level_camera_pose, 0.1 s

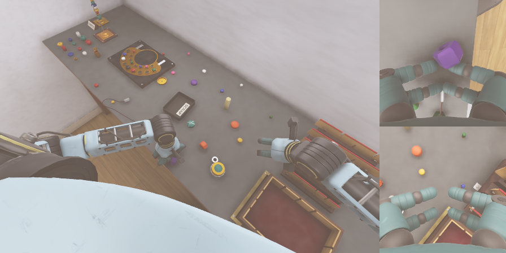R 274 539 233, 4 87 50, 100 0 -8, 14, tips 19 -15 109, 19 15 109, -19 15 109, -19 -15 109. L -81 680 257, 0 100 0, -77 0 -64, 13, tips 19 15 109, 19 -15 109, -19 -7 106, -19 7 106. Base. Head 22 60. Camera 675, 0 87 50, 100 0 0
R569635308504587550600500492014t500500500i500500500m500500500r500500500 L480670314500600500423500436013t500500500i500500500m500500500r500500500 B500500500 E500500

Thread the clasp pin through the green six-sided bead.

L480670314500600500423500436019t500504500i500496500m500497500r500503500
